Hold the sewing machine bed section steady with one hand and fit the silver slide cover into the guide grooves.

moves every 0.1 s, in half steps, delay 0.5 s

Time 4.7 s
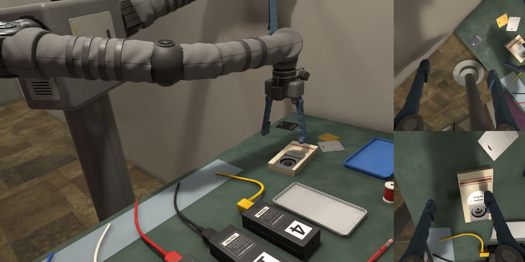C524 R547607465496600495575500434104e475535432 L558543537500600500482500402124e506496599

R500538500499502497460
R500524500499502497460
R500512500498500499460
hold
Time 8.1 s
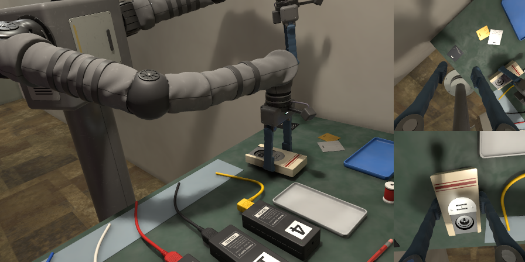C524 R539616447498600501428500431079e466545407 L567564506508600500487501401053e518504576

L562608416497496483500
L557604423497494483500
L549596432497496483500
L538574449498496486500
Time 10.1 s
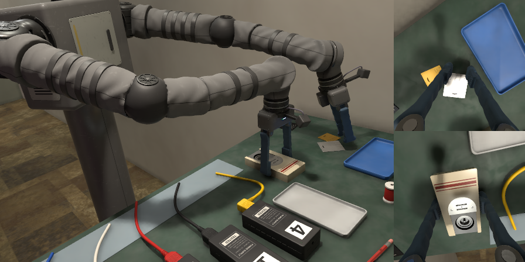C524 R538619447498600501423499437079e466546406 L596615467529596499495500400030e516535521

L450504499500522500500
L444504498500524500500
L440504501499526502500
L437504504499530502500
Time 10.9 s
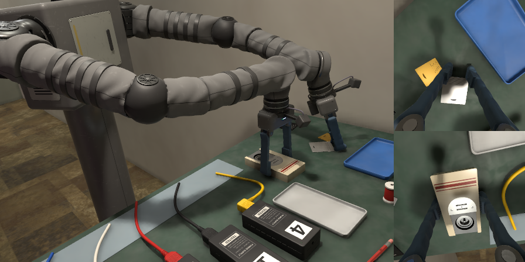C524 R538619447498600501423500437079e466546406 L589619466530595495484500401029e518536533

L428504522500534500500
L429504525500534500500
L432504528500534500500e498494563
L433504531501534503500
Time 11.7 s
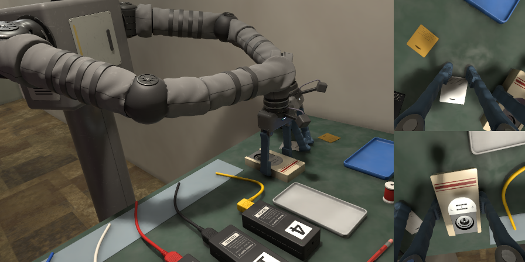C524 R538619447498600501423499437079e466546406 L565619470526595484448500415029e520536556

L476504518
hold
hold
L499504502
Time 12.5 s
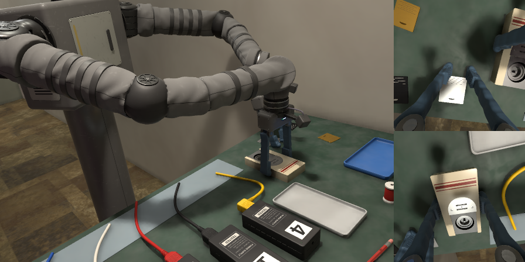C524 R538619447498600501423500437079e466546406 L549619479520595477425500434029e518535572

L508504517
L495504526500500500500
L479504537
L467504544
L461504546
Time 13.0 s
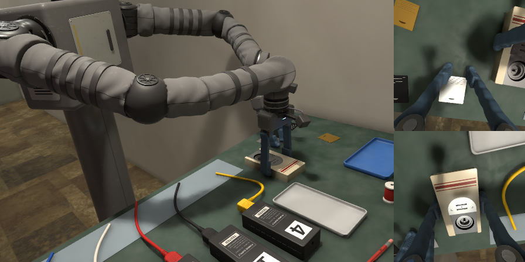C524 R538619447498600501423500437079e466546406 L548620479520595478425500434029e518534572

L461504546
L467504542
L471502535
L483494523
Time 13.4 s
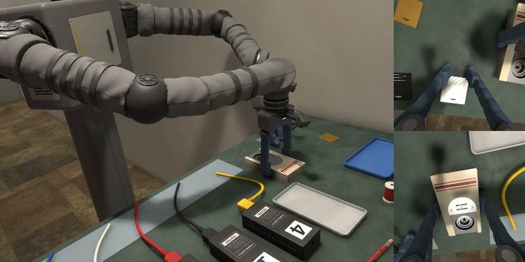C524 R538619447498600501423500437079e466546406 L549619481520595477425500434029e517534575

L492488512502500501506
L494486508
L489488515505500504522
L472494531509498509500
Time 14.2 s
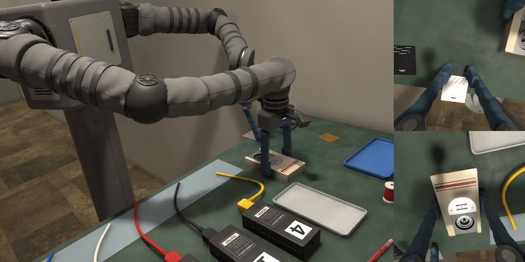C524 R538619447498600501423500437079e466546406 L539618493519596478424500435033e514533586

L468498536511500509500
L482500520
hold
hold
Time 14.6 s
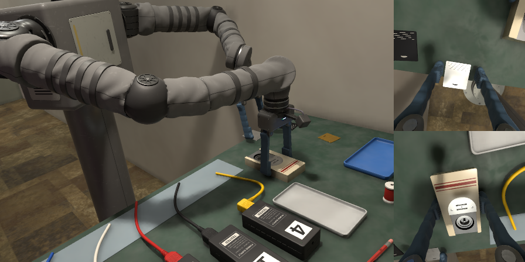C524 R538619447498600501423500437079e466546406 L533617500514598484425500434068e513531589

hold
L502506501
L504514502500502500500
L504522502
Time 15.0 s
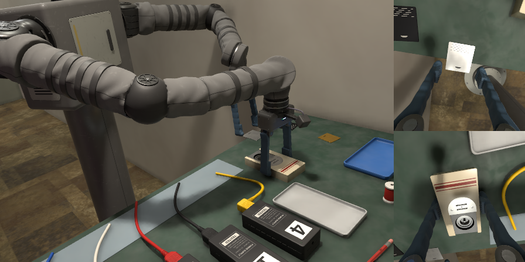C524 R538619447498600501423500437079e466546406 L527617507509599490425500434074e512529592

L503528503
L501528503
L502524501e502504495
L500514500e502500495
hold
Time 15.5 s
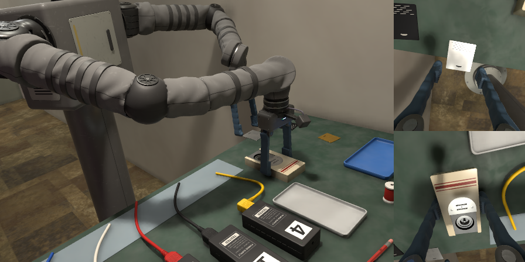C524 R538619447498600501423500437079e466546406 L527617507508599491425500434074e512529592

L500502500500500500500
L500500500500500500466
hold
hold
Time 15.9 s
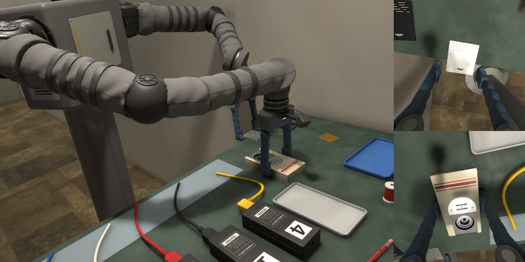C524 R538619447498600501423500437079e466546406 L527622507508599491424500434074e511531592

hold
hold
hold
L500498500
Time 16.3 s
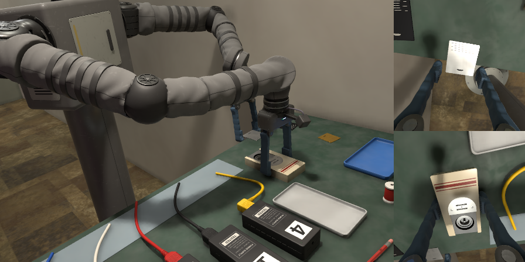C524 R538619447499600501423500437079e466546406 L527623507508599491424500435074e512531591

L500486500
L499472497
L492460483
L482458463
L464470431502502501500
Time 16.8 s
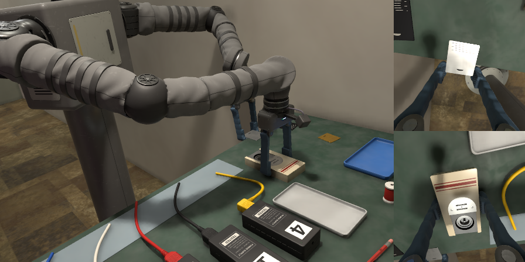C524 R538619447499600501423500437079e466546406 L527623507508599491424500435053e512531591

L449484404502504501500
L439496389500506500500
L440502387500508500500
L449502400497512501500
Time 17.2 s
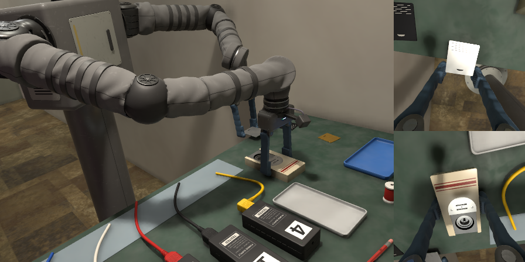C524 R538619447499600501423500437079e466546406 L527619506508599491424500434053e512529592

L463504417497516501500
L484506440
L499508458
L506506477
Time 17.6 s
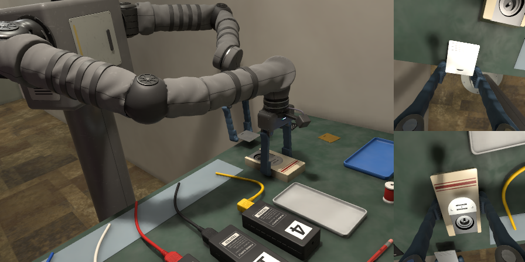C524 R538619447499600501423500437079e466546406 L519616491508599492423501436053e517529579

hold
L501500498500500500500
hold
hold
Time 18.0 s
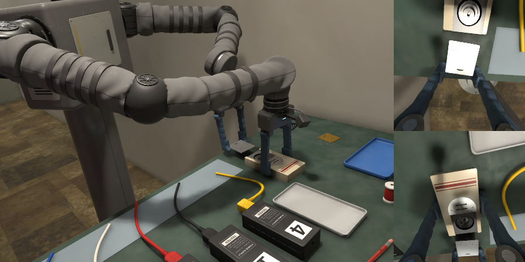C524 R538619447499600501423500437079e466546406 L513616478507599490419500442053e520530564

hold
L504500495
L508502493
L509502491501500498500
L506502492
L504504495
L503506497
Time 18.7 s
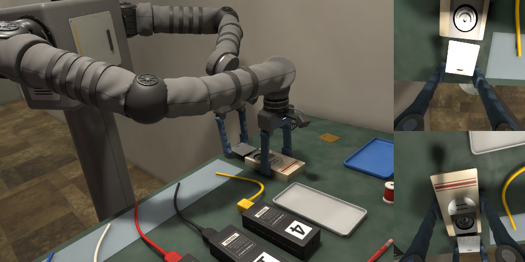C524 R538619447499600501423500437079e466546406 L514617475507599490418500442053e521531561

L502506501
L504502502
L502500501500496500500
L501500498500492500500
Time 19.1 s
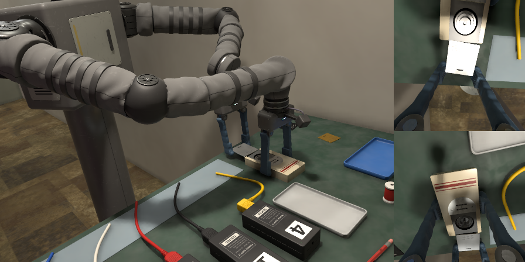C524 R538619447498600501423500437079e466546406 L515618474507599491418500442053e521531560

L500498496500490500500
L499498493500488500500
hold
L500500496
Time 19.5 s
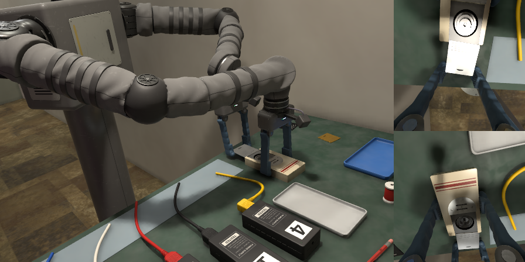C524 R538619447499600501423500437079e466546406 L515618474508599490418501442053e521532560

hold
hold
hold
hold
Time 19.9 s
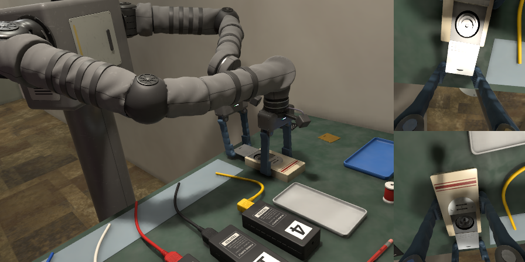C524 R538619447498600501423500437079e466546406 L515618473508599491421501439053e521532559

L506498492
L514498484
L520498476
L524500471
L524500471
L521500474500500500512
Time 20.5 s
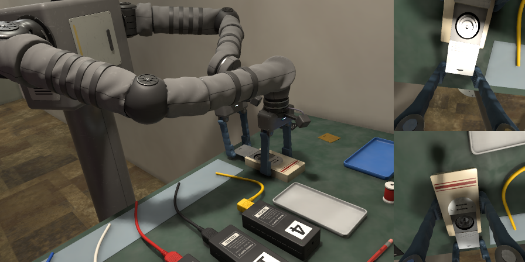C524 R538619447499600501423500437079e466546406 L515618473508599491423501437053e521532558

L512500483
L506500492
hold
hold
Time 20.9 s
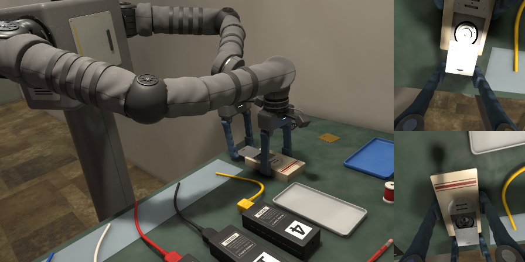C524 R538619447499600501423500437079e466546406 L518618469508599491423500437053e521532555

hold
L499500502
L493496510
L485494519
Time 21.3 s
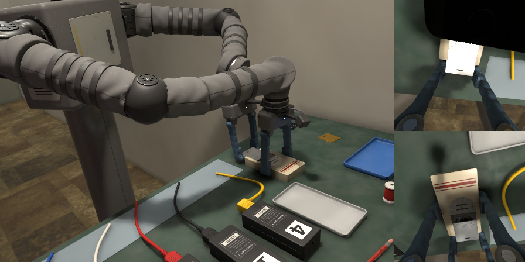C524 R538619447499600501423500437079e466546406 L520618466507599491423500437062e521532552

L479490528
L478490529
L485492519
hold
L498500504
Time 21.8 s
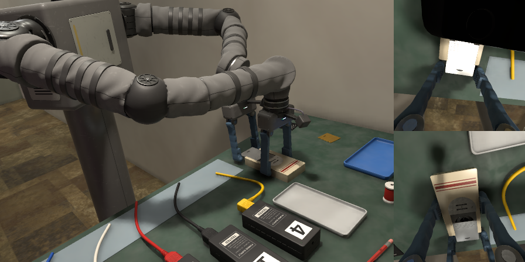C524 R538619447499600501423500437079e466546406 L520618466508599491423500437065e521532552

L499500502499500502461
hold
hold
hold
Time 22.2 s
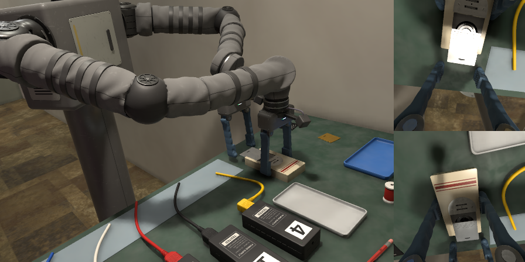C524 R538619447499600501423500437079e466546406 L517616471508599491423500437065e521530557

hold
hold
hold
hold
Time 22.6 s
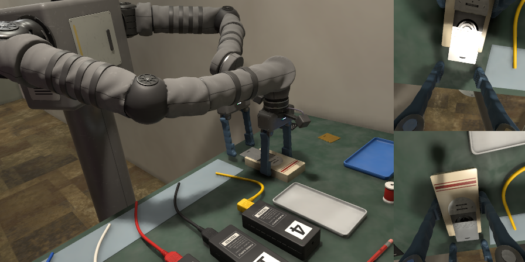C524 R538619447499600501423500437079e465546406 L517616471508599491423500437065e521530557

L501500498
L507500490
L515500481
L521500472
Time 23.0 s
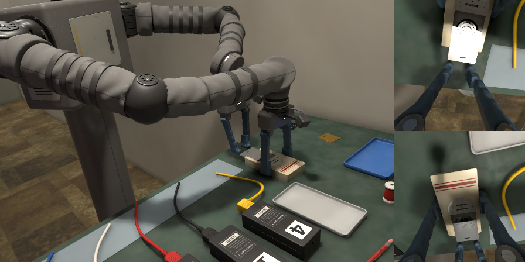C524 R538619447499600501423500437079e466546406 L517616471507599491423500437026e521530557

L525500470
L522500475
L515500481
L509500491
hold
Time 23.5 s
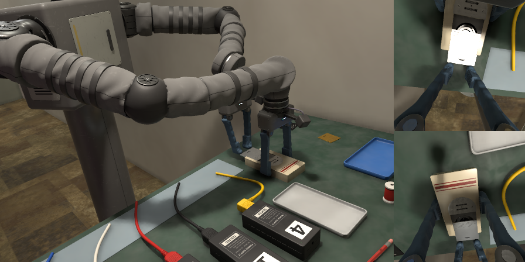C524 R538619447499600501423500437079e466546406 L518616470507599491423500437026e521531556

hold
R500504500500502500525 L494496508
L485490518501500498516
L475476526
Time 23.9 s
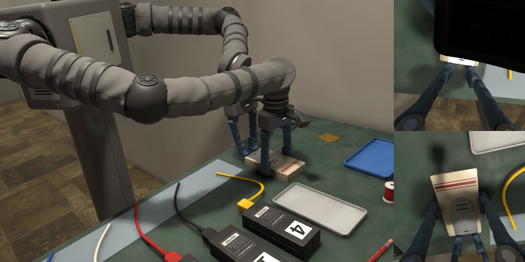C524 R538619447499600501423500437079e465546406 L521616465507599491423500437026e521531552

R500504500500500500500 L470460526500500500530
L469448525
L467442524500500500531
L467440524
L467442524502500501510
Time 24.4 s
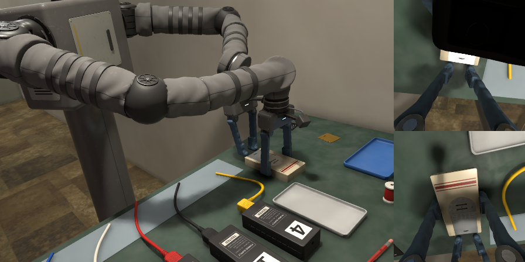C524 R538619446499600501423500437079e466546406 L521616466507599491423500437026e521530553

L470450522
R500498500 L476458518
R500488500 L484474510
R500472500 L493486506
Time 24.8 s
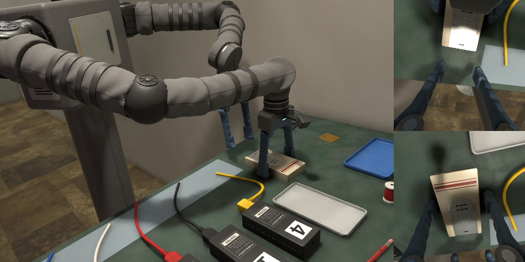C524 R538620447499600501423500437104e466547406 L516608471508599490423500437070e522525557

R497452501
R495434502
R489418504
R484412506
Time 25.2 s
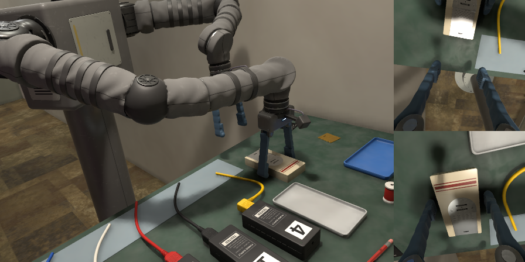C524 R538620447499600501423500437104e465547406 L511599474508599491423500437080e522519561

R482424505
R484444506
R489470504
hold
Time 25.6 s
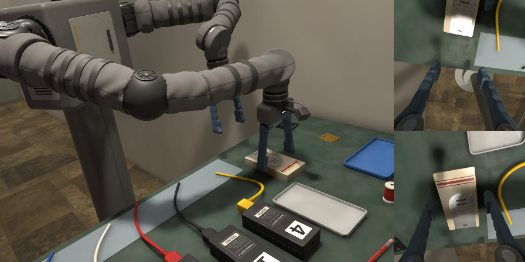C524 R538613447499600501423500437104e466543404 L510598475508599491423500437080e522517561

hold
hold
hold
hold
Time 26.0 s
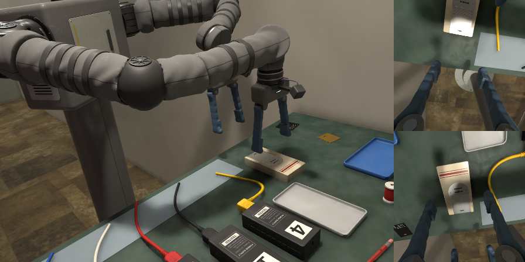C524 R535600448499600501423500437104e466536400 L510598475508599491423500437080e522517561

hold
hold
hold
hold
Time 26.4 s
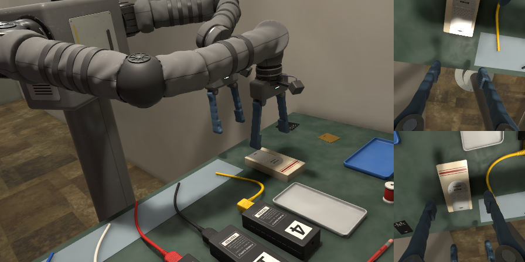C524 R534598448499600501422500437104e466535400 L510598475508599491423500437080e522517561

hold
hold
hold
hold
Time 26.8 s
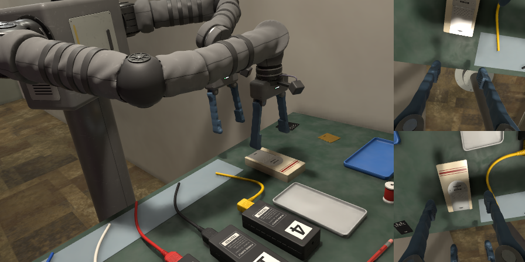C524 R534598448499600501423500437104e466535400 L510598475508599491423500437080e522517561

hold
hold
hold
hold
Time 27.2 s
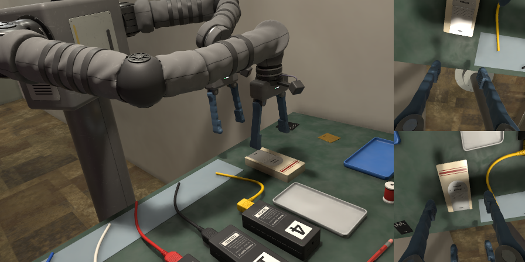C524 R534598448499600501423500437104e466535400 L510598475508599491423500437080e522517561

done
